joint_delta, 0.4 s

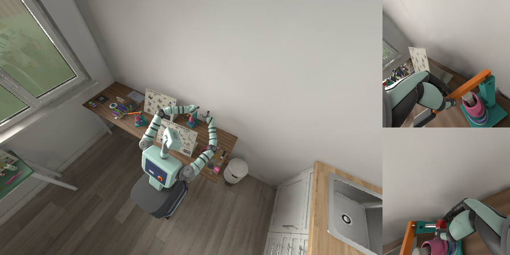R joints 104 36 -49 56 -109 66 -102, 767 26 186, 0 96 -28, 74 -19 -64, 11, tips 13 23 105, 13 54 105, 6 38 53. L joints 145 39 -113 67 -119 114 -87, 693 130 213, 22 -11 -97, -20 -98 6, 7, tips 13 -29 105, 19 -48 105, 3 -50 105. Torso joints 72. Base. Camera -136 -434 1370, 49 31 -82, 56 -83 2

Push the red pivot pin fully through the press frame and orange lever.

R500500500500500500500489t501511497i502489497m500500501 L485506505524495485531493t502486495i499510496m501503499
